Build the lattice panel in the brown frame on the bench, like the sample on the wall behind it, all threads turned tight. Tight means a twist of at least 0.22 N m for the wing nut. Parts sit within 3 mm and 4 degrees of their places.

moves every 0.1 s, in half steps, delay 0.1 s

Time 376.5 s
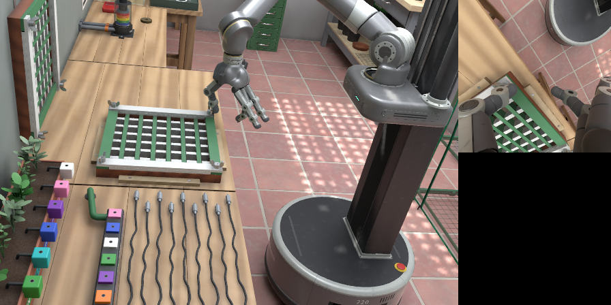C532 R522687600505600497586495450064t500455670i530622659m500543673r470624657e574587679

hold
Rt500500501
Rt500498501
R503492501
R497486510t500500498i500502498m500496494
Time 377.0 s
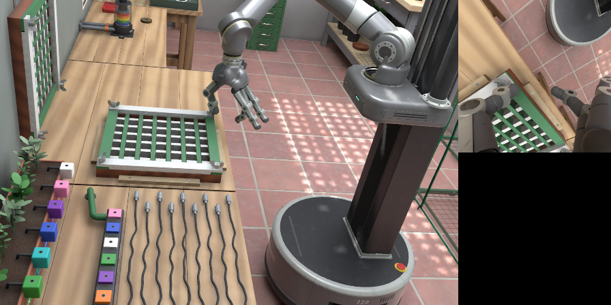C532 R522687600504600498587495450062t500457670i530622659m500543673r470624657e573587678

R450484537499500498500t500508492m500488488
R406488558499500496500t500512488e490518497
R428500541m500490493
R475508514m500492497
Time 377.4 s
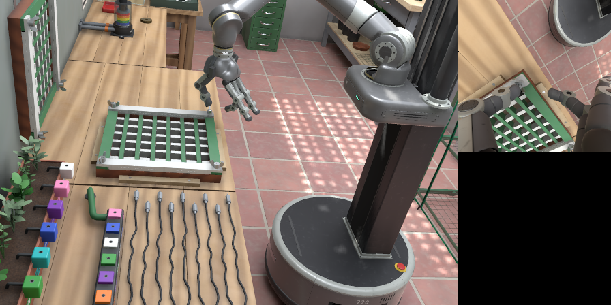C532 R512684607506600497587493450046t500463664i530622660m500532663r470624657e573588678

R498508501t500502498m500494499
R500512500t500502500m500495500
R500514500t500504501m500495500
R502514499t500507501m500495500
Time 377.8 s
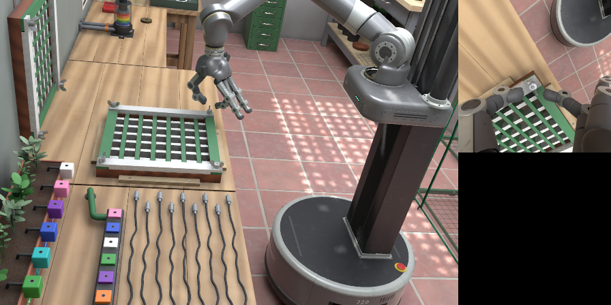C532 R509687609506600497587493450033t500469657i530621660m500525660r470624657e572590678

R502514499t500505501m500496500
R500516500t500508500m500495500
R500514500t500509500m500495500
R500510500500502500500t500503500m500495500
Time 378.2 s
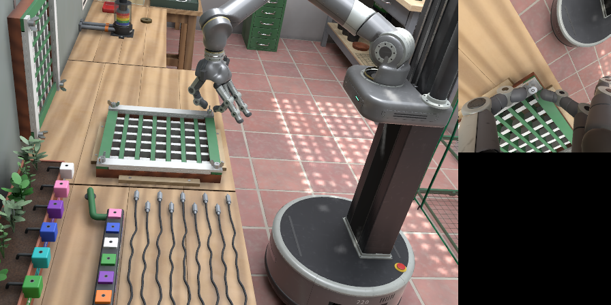C532 R509690609506600497587493450021t500475658i530621660m500520660r470624657e571591678

R500506500500508500500t500503500
R500504500500518500500t500499499m500498499
R500502500500540500500t500500499i500501499m500497498r500497503e505506513
R500502500500564500500t500500499i500499500m500497498r500494505
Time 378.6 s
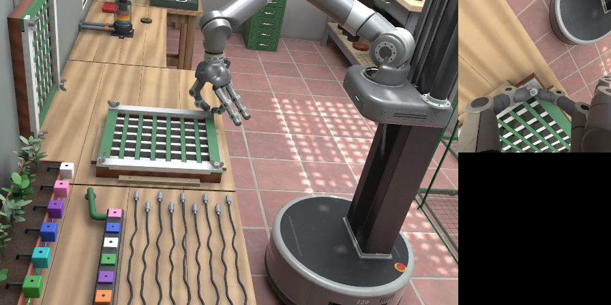C532 R509691609506600497583493444012t500480658i530621660m500515660r470624657e571592678

R501502502500578500500t500503499i500499501m500495498
R500500500500586500500i500499500e508502514
R500500500498588501500t500504499i500501499m500494498r500495504
R500500500498586501500t500505498i500499500m500493497r500494504
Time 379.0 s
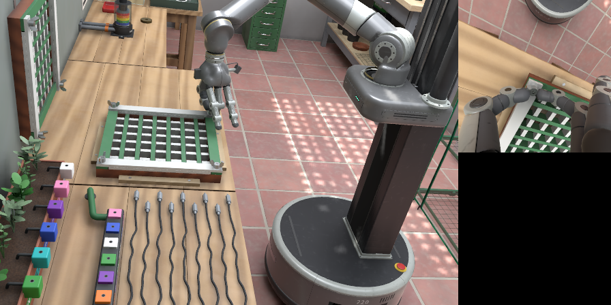C532 R508691608503600494540494409012t500479657i530618663m500514659r470618662e572592680

R500500500500580500500i500494504m500492496r500493505e505498507
R502502499500570500500t500505498i500493505m500491496r500495504
R502502499500554500500t500506497i500493505m500491495r500495503
R502502499500540500500i500493505m500490495r500495503
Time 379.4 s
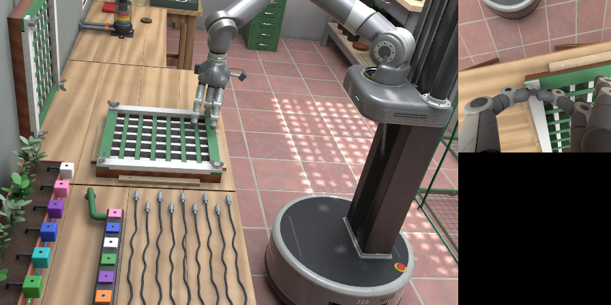C532 R508691608498600494481493402012t500479657i530614665m500514660r470612667e573591682

R502502499500522500500t500507497i500493504m500489494
Ri500494504m500488494r500495503
Rt500508496i500495503m500487493r500495503
Ri500495503r500494503
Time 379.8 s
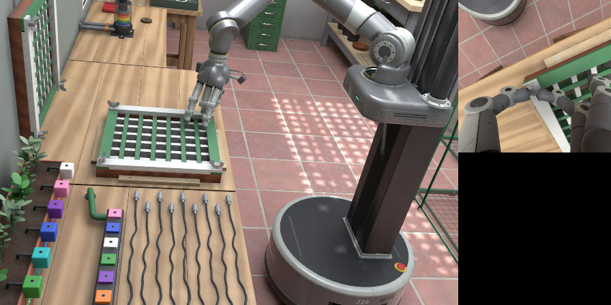C532 R508691609497600494463494407012t500480657i530606671m500515660r470607670e573590681

R502502499498506501500i500495502m500486492r500494503
R502500499498538501500t500509496i500495502r500494503e502504506
R502500499499570498500i500495502r500495503
R502502499499556498500i500496502r500496502
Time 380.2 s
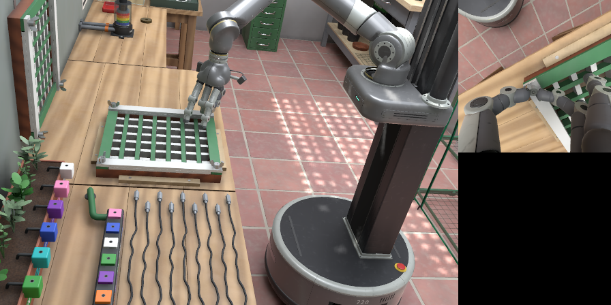C532 R508691609496600494452493412012t500480657i530600674m500515660r470600674e574591682

R502502499500524500500t500508496r500497501
Ri500497501r500498501
Rm500487493
Rt500506497m500489494
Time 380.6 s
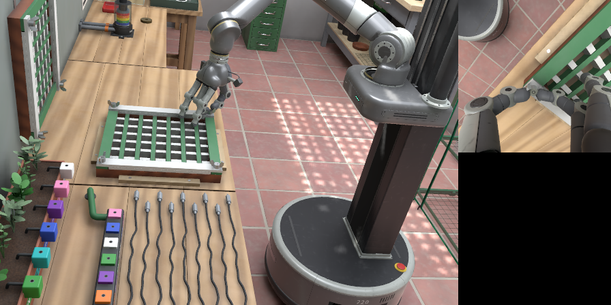C532 R508691609495600495433493426012t500480658i530595676m500515660r470595676e574590681

R501502497500492500500t500503499i500501500m500495498
R501500497500482500500t500499500m500501500
R502498499500478500500t500498500m500502500e500506504
R502492499500480500500t500496500m500504500
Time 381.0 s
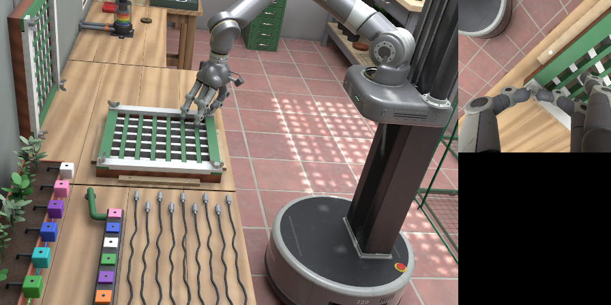C532 R508691609496600495440493421012t500480657i530596676m500515660r470595676e574590681

R500478500500486500500i500504498m500505500r500504498
R500466500t500499500i500516491r500516491
R500458500500498500500t500492500i500520489m500510500r500522487
R497454499t500488501i500519488m500514500r500521486
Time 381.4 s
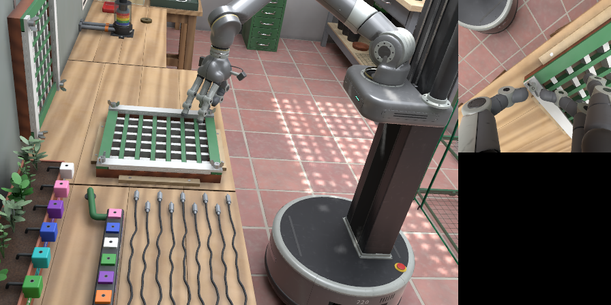C532 R508686608496600495447493416020t500477657i530604671m500520660r470604672e575588681

R480440499i500514490r500515489e505480490
R460424496i500506495r500509493e498480477
R450428493i500505496e492482469
R455446494i500505496r500502498
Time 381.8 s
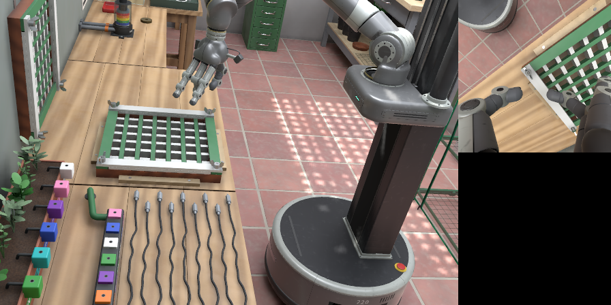C532 R502671608496600494447493416043t500466658i530620661m500532660r470623658e576583679

R471470496t500499500i500504496
Ri500503497r500501499
R498500501i500503497r500504497
Ri500505496
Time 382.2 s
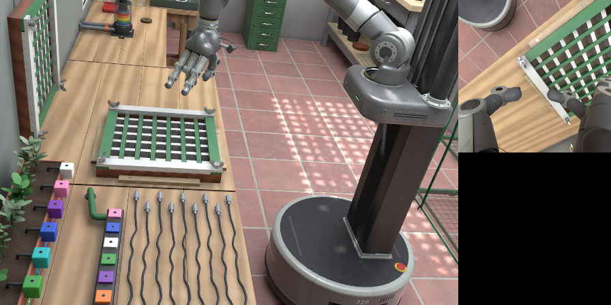C532 R497666607497600494447493416045t500465658i530621660m500533660r470622660e574581674

Rr500502498
Ri500503497
hold
hold
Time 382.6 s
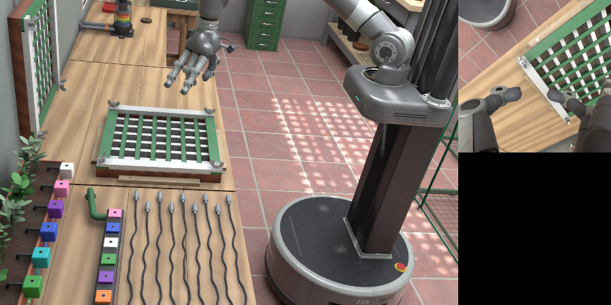C532 R497666607496600495447493415045t500465658i530625657m500533660r470625656e574581674

hold
hold
hold
hold
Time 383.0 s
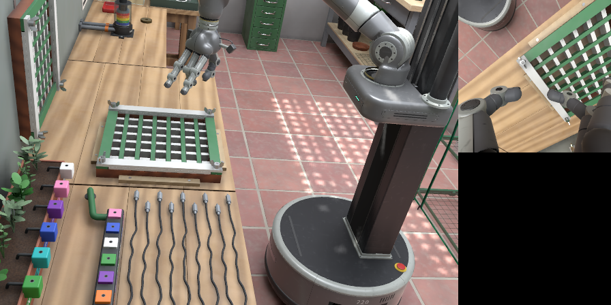C532 R497666607496600495447493415045t500465658i530625657m500533660r470625657e574581674

hold
hold
hold
hold
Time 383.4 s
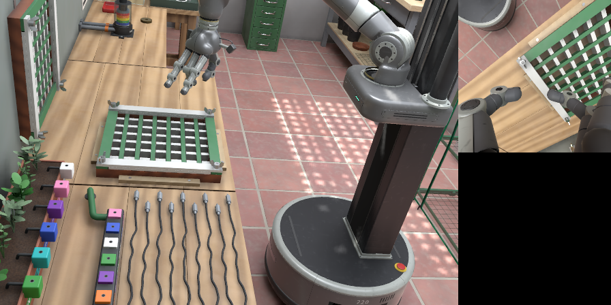C532 R497666607496600495447493415045t500465658i530625657m500533660r470625657e574581674

done
